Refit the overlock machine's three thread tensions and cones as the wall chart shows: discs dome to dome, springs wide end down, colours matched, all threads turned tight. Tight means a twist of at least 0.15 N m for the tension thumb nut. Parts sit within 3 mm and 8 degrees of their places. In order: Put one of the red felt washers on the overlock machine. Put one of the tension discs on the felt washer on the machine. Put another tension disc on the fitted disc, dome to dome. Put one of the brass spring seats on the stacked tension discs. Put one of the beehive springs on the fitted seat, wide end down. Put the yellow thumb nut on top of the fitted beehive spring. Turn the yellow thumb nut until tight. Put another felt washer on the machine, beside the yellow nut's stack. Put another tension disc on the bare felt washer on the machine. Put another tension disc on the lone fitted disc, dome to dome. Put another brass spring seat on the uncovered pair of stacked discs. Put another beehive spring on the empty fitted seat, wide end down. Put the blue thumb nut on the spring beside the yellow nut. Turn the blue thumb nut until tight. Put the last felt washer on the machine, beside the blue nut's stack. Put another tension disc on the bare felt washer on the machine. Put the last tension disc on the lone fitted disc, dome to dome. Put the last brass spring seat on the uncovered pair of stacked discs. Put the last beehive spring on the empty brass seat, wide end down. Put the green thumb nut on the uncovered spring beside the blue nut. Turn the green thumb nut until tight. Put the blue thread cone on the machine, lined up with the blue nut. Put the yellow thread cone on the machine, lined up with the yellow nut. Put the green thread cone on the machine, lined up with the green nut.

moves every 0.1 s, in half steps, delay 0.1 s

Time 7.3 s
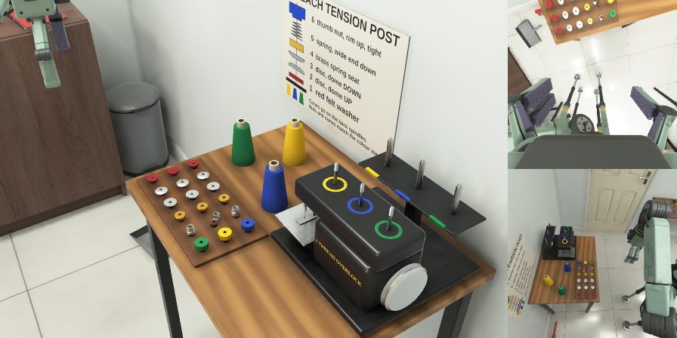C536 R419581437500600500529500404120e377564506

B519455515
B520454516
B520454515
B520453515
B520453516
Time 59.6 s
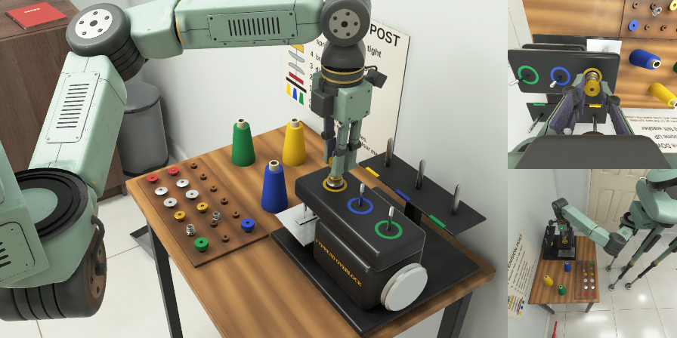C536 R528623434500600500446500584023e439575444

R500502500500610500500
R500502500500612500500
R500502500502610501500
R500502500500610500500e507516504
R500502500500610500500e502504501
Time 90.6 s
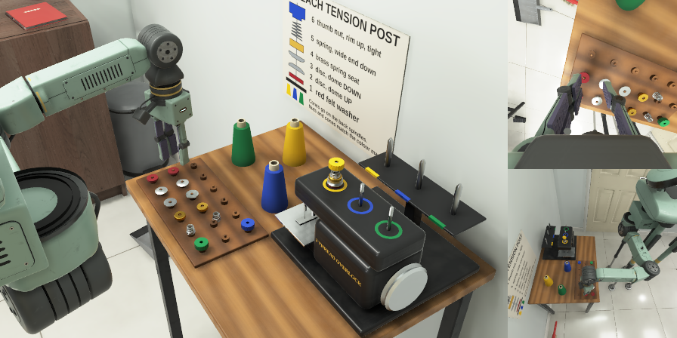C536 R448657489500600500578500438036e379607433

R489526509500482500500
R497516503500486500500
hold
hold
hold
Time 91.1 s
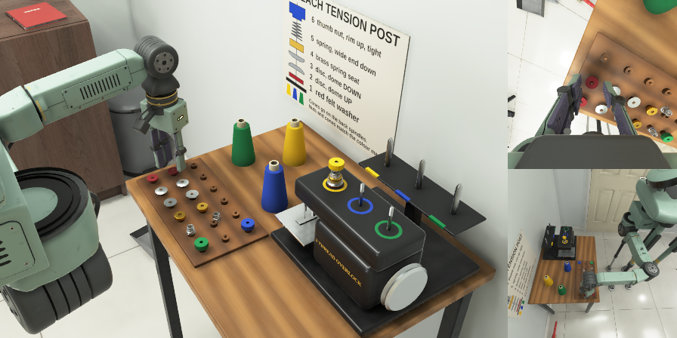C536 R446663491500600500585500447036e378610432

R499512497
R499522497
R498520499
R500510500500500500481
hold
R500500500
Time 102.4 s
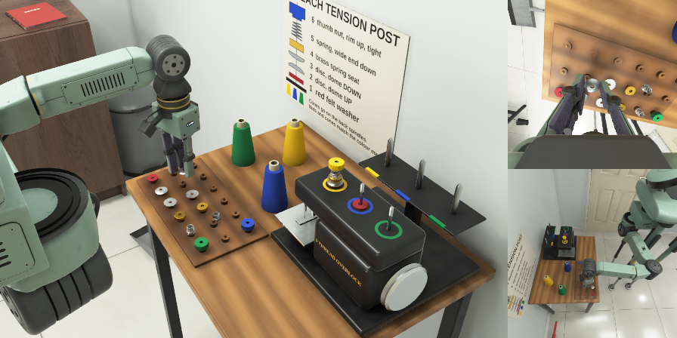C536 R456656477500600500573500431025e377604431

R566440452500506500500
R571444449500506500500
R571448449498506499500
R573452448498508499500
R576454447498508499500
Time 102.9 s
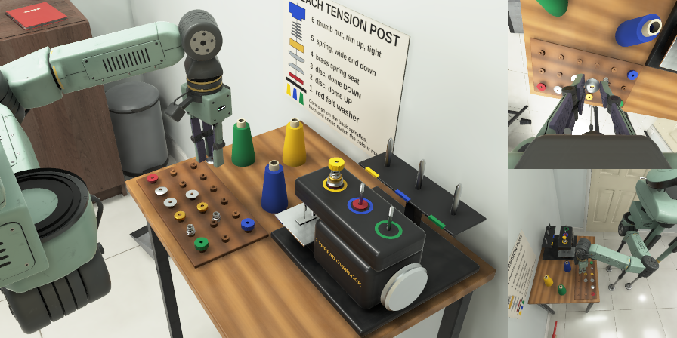C536 R474640464500600500569500427025e387595437

R576456447500506500500
R574458446500506500500
R576458447500506500500
R578460447498506499500
R578464445499506497500
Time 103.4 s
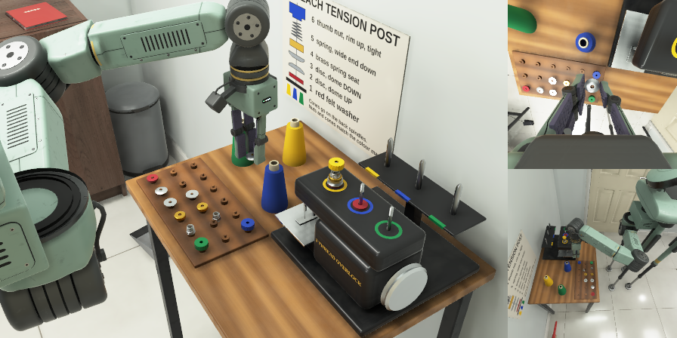C536 R492630451499600501564501424025e404586443

R579464443501506498500e575466507
R579466443500506500500e578466504
R579468443498506499500e582470501
R581472442499506497500
R581476442501508498500
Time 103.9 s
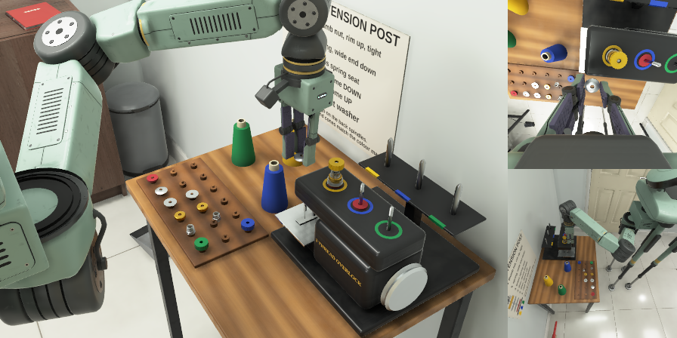C536 R516620434500600500560500420025e426577445

R578482445500508500500
R574490446500506500500
R560502456501506498500
R544514468501506498500
R526520483499506497500
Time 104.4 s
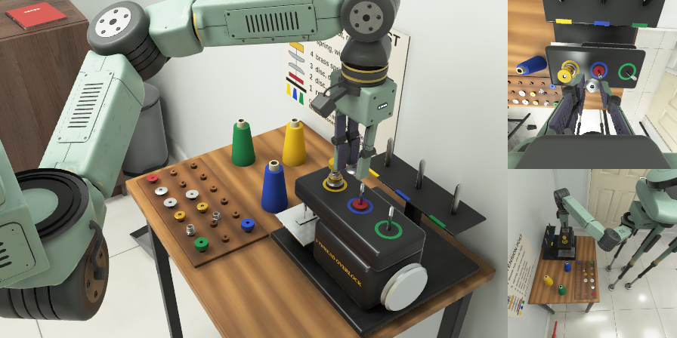C536 R533617422499600500555501416025e447574442

R510518495501506498500
R501510498500504500500
hold
hold
hold
R499506502
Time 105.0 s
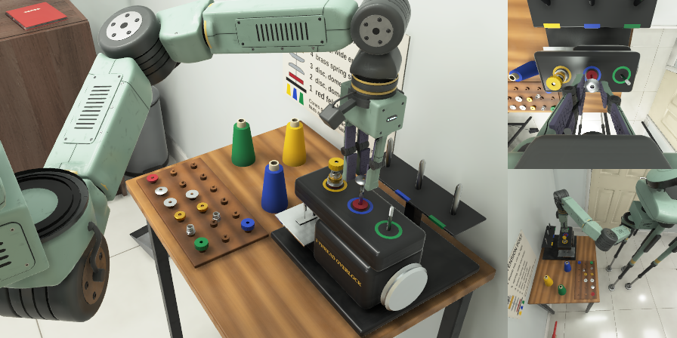C536 R537620419500600500551500414025e451575442

R497512501
R498522499
R500528500
R502536501
R500540500e496512505
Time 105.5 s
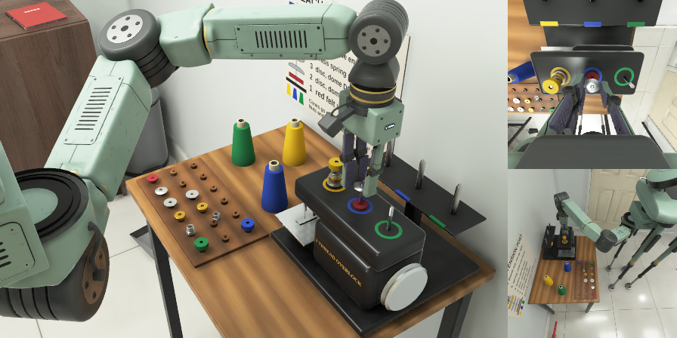C536 R536624419500600500551500414025e451577443

R500532500
R500522500
R500514500
R500508500500500500510
hold
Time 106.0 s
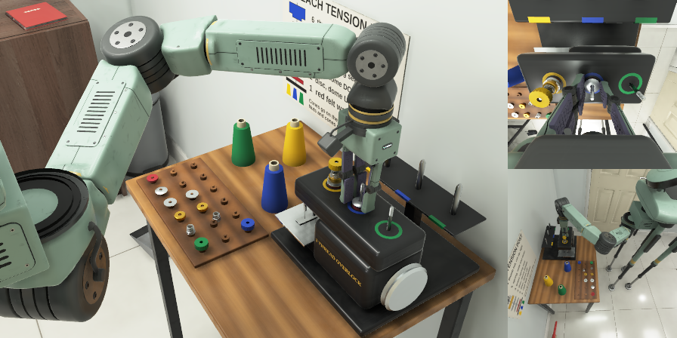C536 R537632419500600500552500414025e450580444

hold
hold
hold
hold
hold
R500486500500498500500
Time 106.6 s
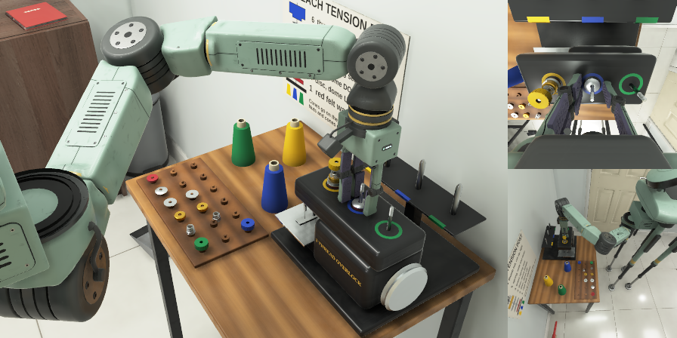C536 R537632419500600500552500414035e450580444

R500470500500496500500
R495450503
R489434507500498500500
R471422518500496500500
R450424532500496500500
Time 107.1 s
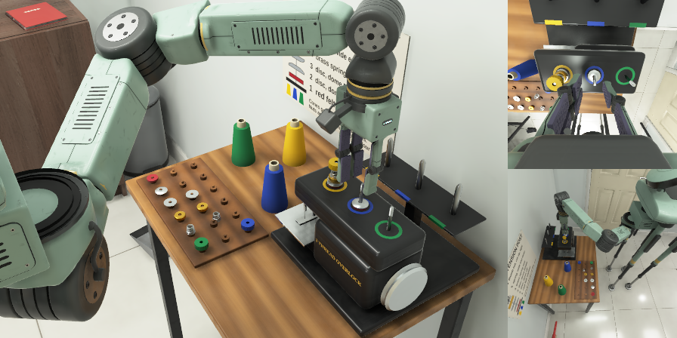C536 R536622420500600500553500415035e449576443

R428450546500496500500
R415482555
R408510559499498502500e403514507
R405526560499496502500
R408538559
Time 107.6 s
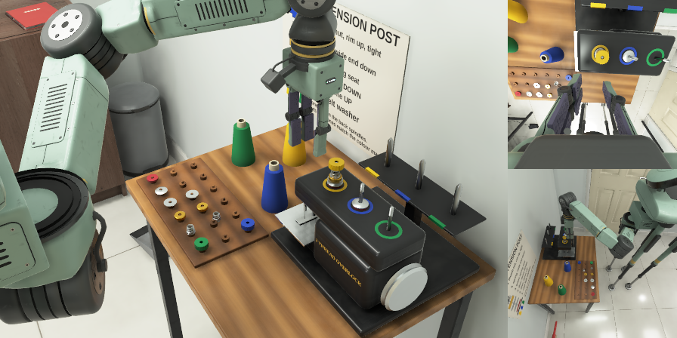C536 R517612432500600500556500417035e430574443

R413546556500498500500
R418552554499496502500
R418556554
R420562552501496503500e421542485
R421564550e424540480
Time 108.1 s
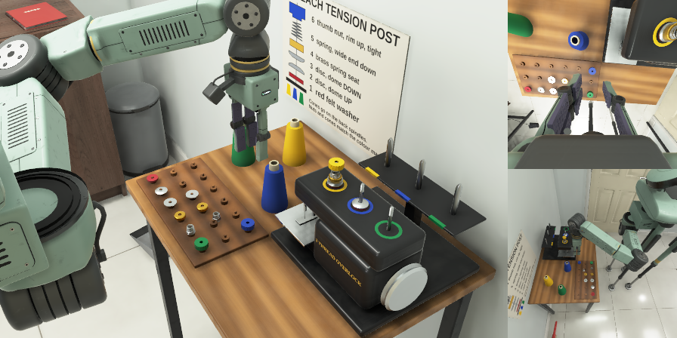C536 R491626449500600500559499419035e405586443

R423566549500498500500e430542477
R423568549500496500500
R427570546
R432572543
R437570541500496500500
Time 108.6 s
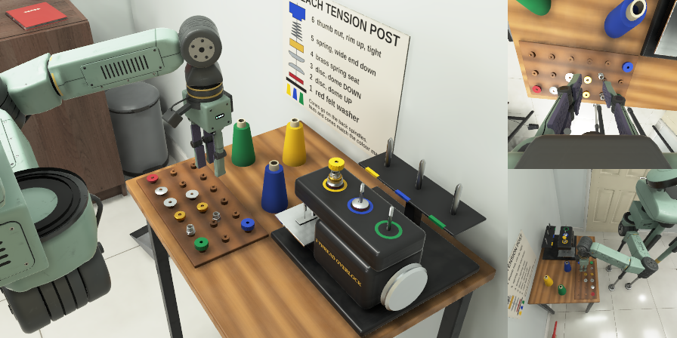C536 R472643460500600500561499421035e386598437

R447566535
R460558527502496501500
R471548518
R484532510502498501500
R492522504500496500500
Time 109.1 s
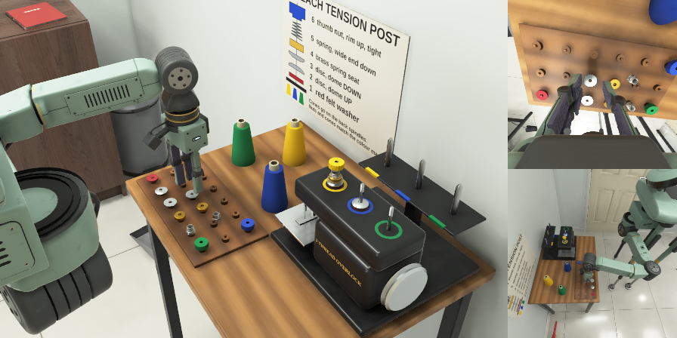C536 R459661469501600500563499422035e377608431

R500510500
hold
hold
R500500500
R500502500
R500514500
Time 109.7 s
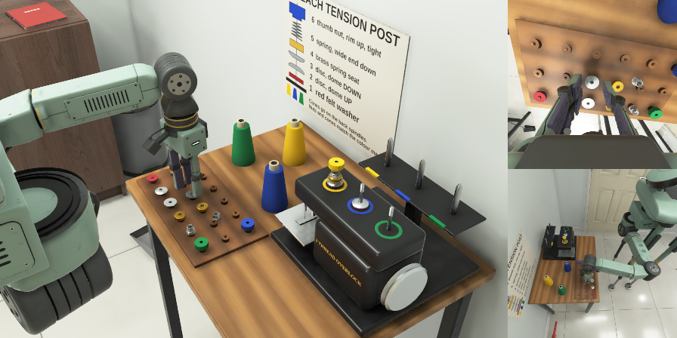C536 R459663469501600500564499423035e377609431

R500524500
R500520500
R500508500500500500483
hold
R500500500
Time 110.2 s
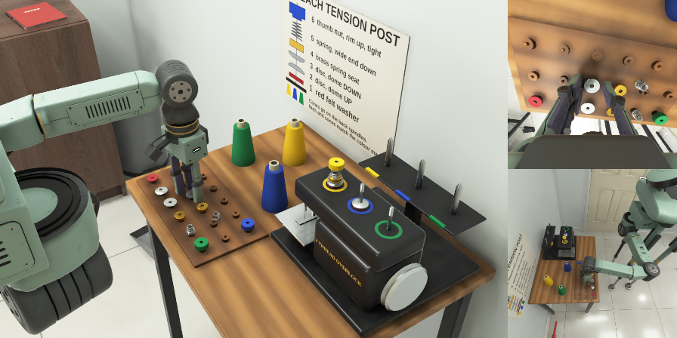C536 R459666469501600500564499423034e377611431

hold
hold
hold
hold
R500494500502502501504
R500484500
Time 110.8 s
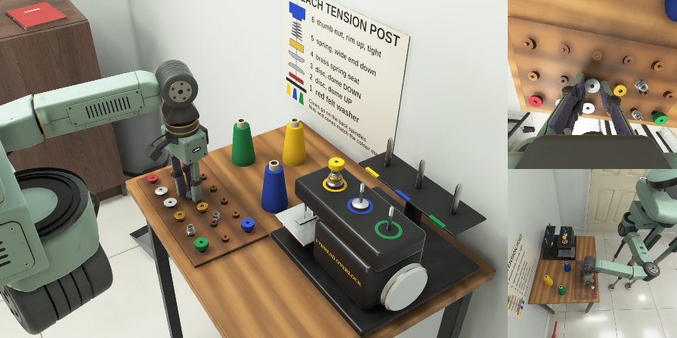C536 R459666469501600500564499423025e377611431

R501468498
R508454496497502501500
R524444485497504501500
R542438474500504500500
R558436464
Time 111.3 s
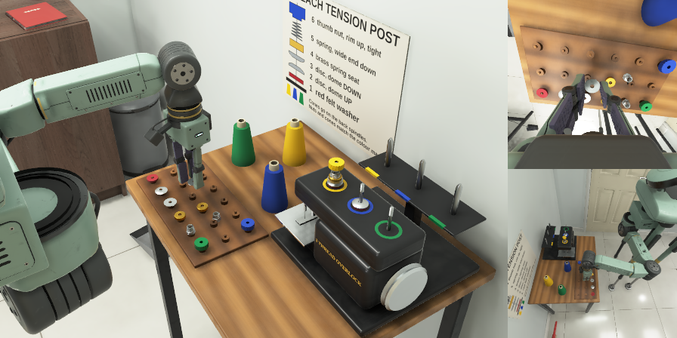C536 R462655467500600500562500422025e379605432

R566436458500504500500
R571440455
R574444452498504499500
R577448451
R577450451498504499500
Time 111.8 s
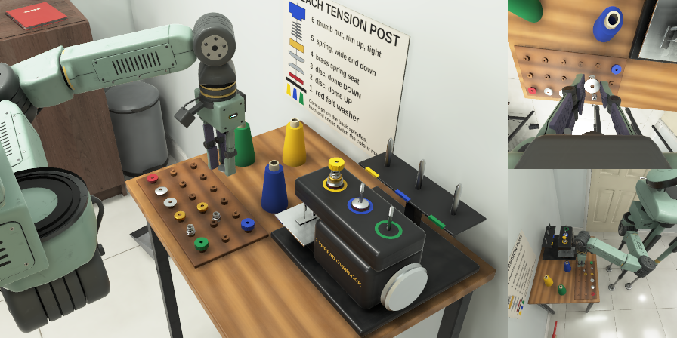C536 R481639455500600500560500420025e391595439

R577452451
R579454450500504500500
R582456448
R579460450501504498500
R579460450
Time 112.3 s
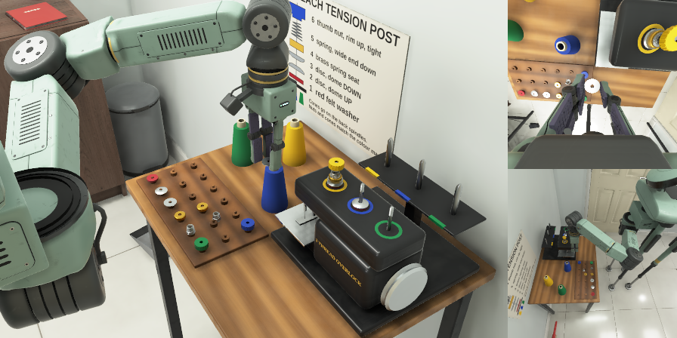C536 R500627443499600500558501418025e412585445

R584462447499504497500
R584466447
R584470447500504500500
R582476448
R577486451501504498500e578478485
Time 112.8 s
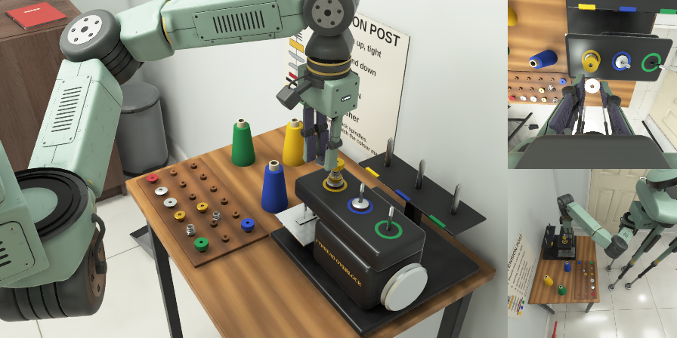C536 R524617428499600500554500416025e436577445

R563502459
R547514471501504498500
R526520485
R508518494498502499500
R501510498498502499500
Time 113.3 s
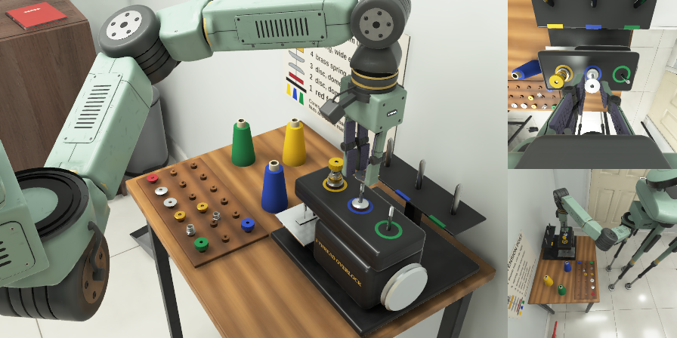C536 R537619419500600500552500415025e451575442

hold
hold
R499506502
R499514502
R499520502
R500524500
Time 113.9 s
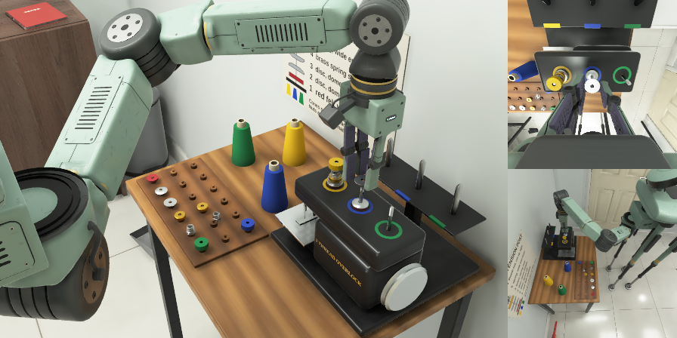C536 R537621420500600499551500414025e451577443

R500530500
R500534500
R500532500
R500522500
R500514500
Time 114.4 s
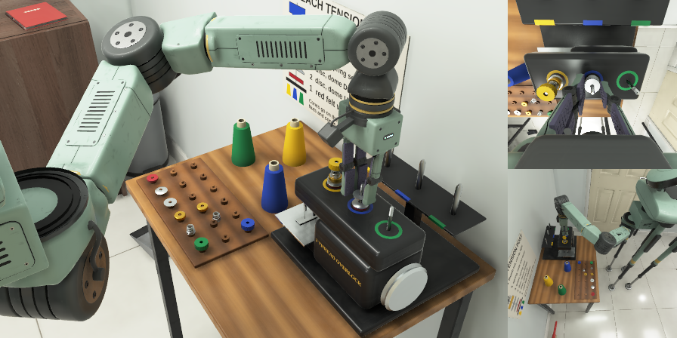C536 R537629420500600500552500414025e451580444

R500506500500500500510
hold
R500502500
hold
hold
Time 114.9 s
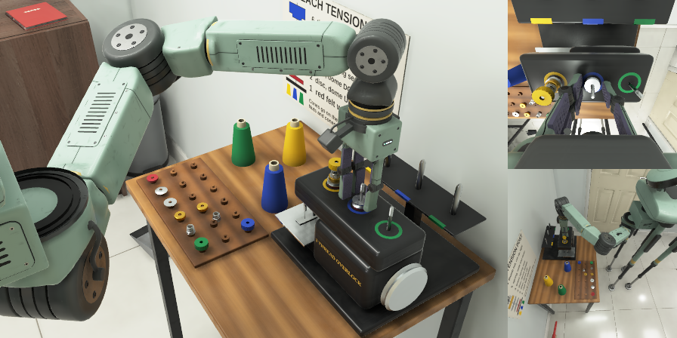C536 R537631420500600500552500414034e451581445

hold
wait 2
R500486500500498500500
R500470500500496500500
R495450503
R485436508500498500500
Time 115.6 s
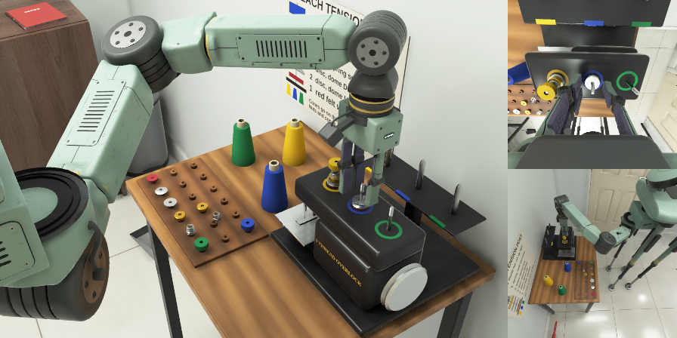C536 R537627420500600500553500415035e451580444

R459434523500496500500
R434444536500496500500
R416474545500496500500e413492504
R408504550500496500500
R408528550
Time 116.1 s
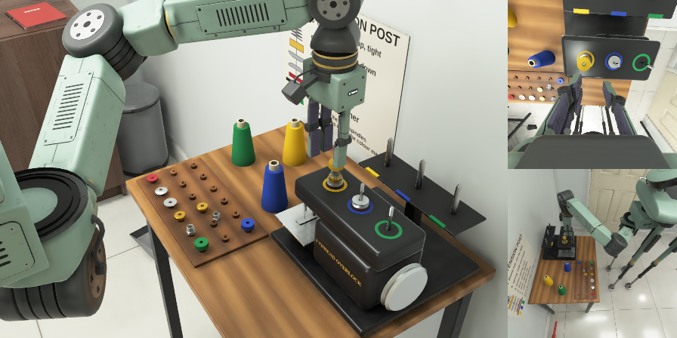C536 R521614428501600500556500417035e438575444

R411540549499498502500
R413548548499496502500
R414554546499496502500
R416558545501496503500
R421562544502496501500
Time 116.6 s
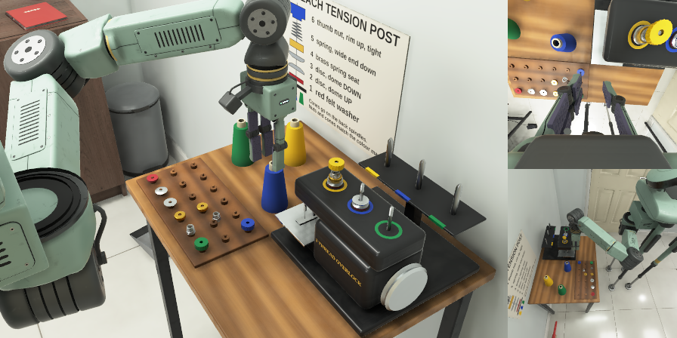C536 R500624439501600500558499418035e412585445

R423562543500496500500e421540479
R421566542
R426568541499496502500
R429572538
R437570534502496501500
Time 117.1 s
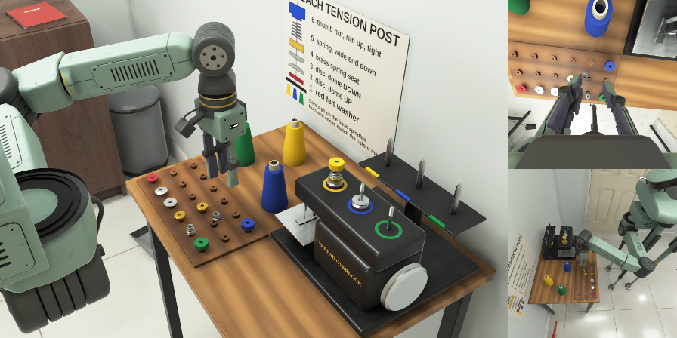C536 R479642451501600500561499420035e391597439

R444566530502496501500
R457560524
R470550516500496500500
R485534508
R492522504500496500500
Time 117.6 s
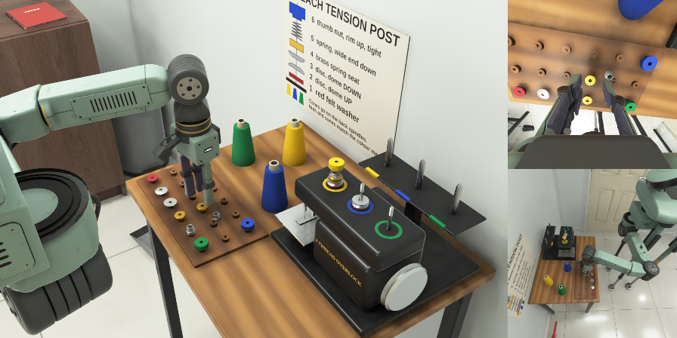C536 R465660458501600500563499423035e379607433

R499510502
hold
hold
hold
R500514500
R501526498
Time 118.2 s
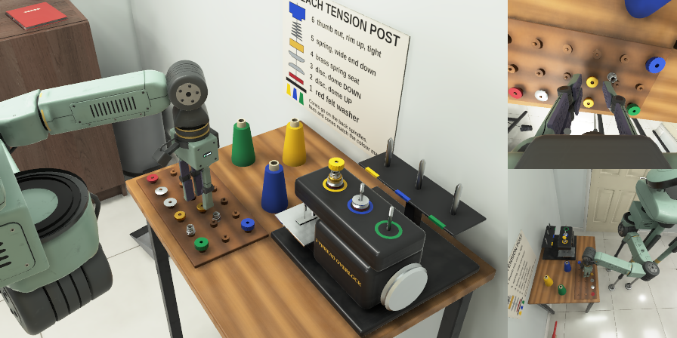C536 R465662459501600500564499423035e379609432

R500522500
R500510500500500500479
hold
R500502500
hold
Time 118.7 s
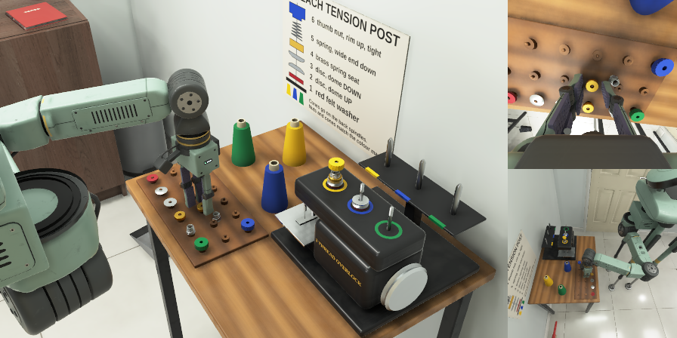C536 R465666459500600500564499423028e379611432

hold
R500492500
R500484500
R503468499500502500504
R508454494500504500500
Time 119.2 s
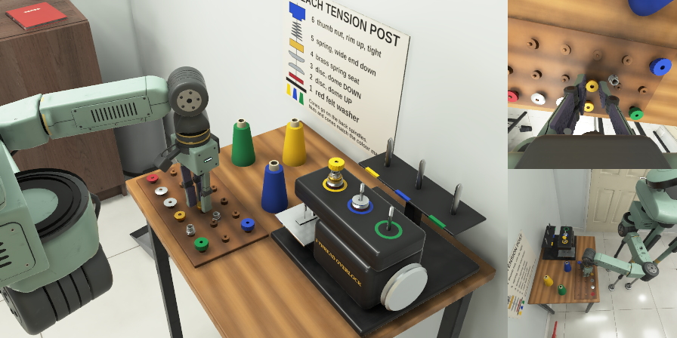C536 R465664459500600500564500423021e379610432

R523442486500504500500
R538434479499504502500
R556432470499504502500
R568432463500504500500
R576434459500504500500
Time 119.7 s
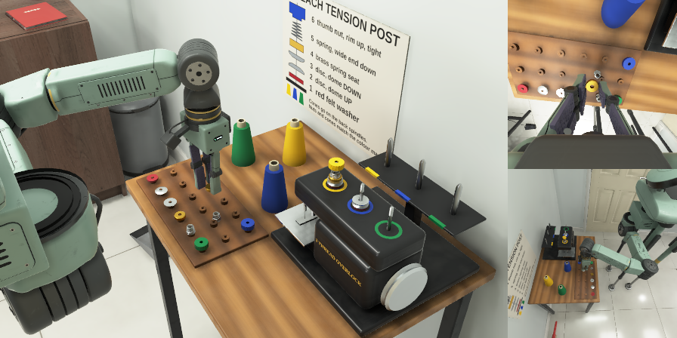C536 R473649454500600500562500421021e385601436

R579438458500504500500
R579442456
R579446456499504497500
R584446455499504497500
R584450455500504500500
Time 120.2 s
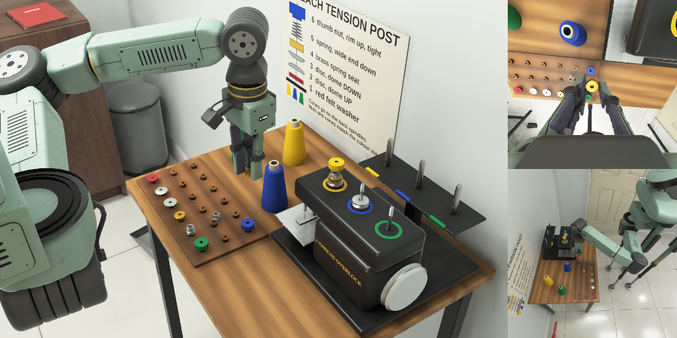C536 R494632443500600500559500419021e405589444

R584452455500504500500
R584454453501504498500
R587460452501504498500
R589464453500504500500
R584472453498504499500e588472488
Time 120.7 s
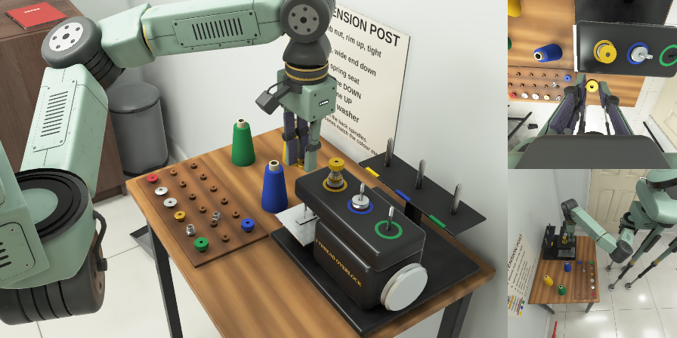C536 R514621432500600500556500417021e430579446

R579482456499504497500
R563498466501504498500
R545514477
R525520487501504498500
R510518495
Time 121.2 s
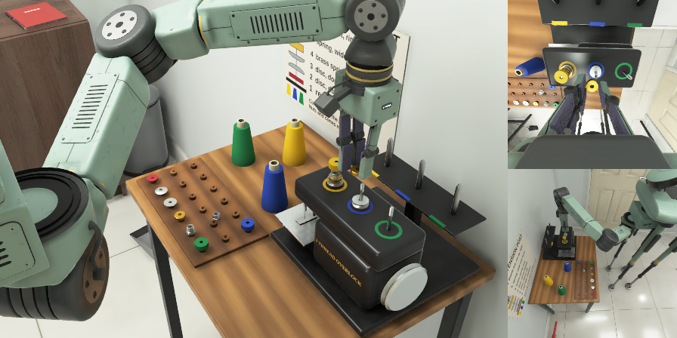C536 R534616420499600500553500415021e450575442

R501510498
hold
hold
hold
R501506503
R501512503
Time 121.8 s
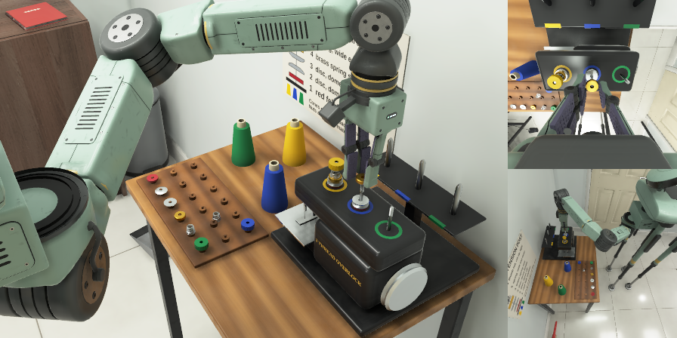C536 R537619419500600500552500414021e451577443

R500518500
R500522500
R500526500
R500530500
R500528500
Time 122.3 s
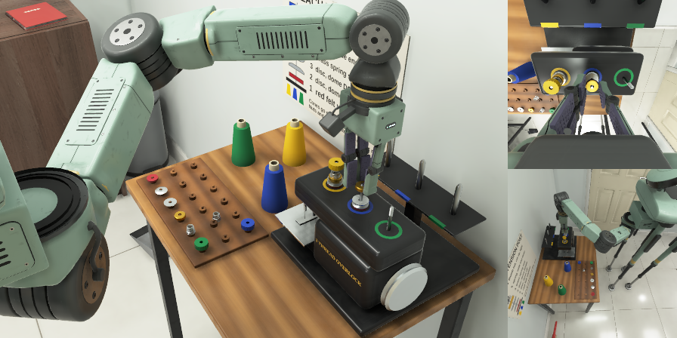C536 R537624419500600500552500414021e451579444

R500522500
R500514500
R500508500500500500515
hold
hold
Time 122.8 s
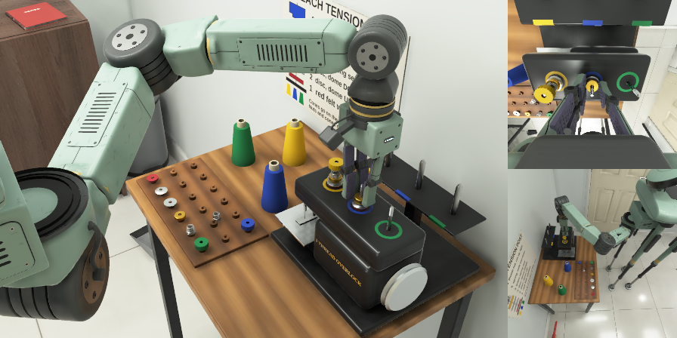C536 R537629420500600500552500414021e451581445

hold
hold
hold
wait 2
R500486500
R497470501
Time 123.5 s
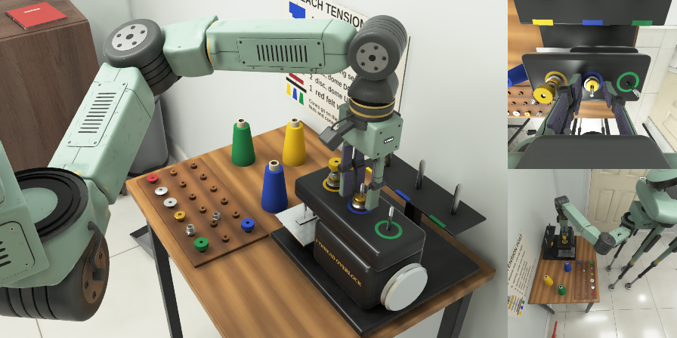C536 R537629419500600500552500414036e451581445

R489452503
R477442507
R451448516
R424466522
R410492526e408500506
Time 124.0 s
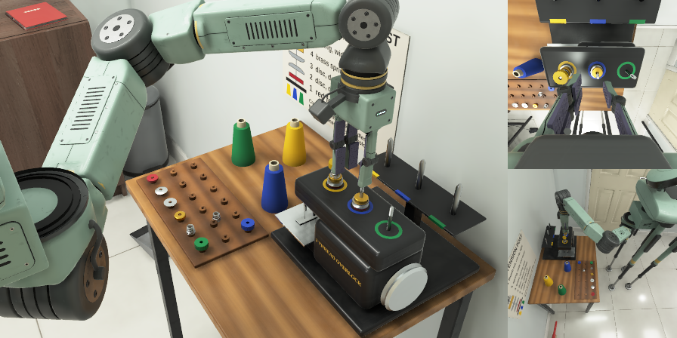C536 R531618421500600500552500414036e446577444

R407514527
R407530527
R410536526
R414542525
R417546524
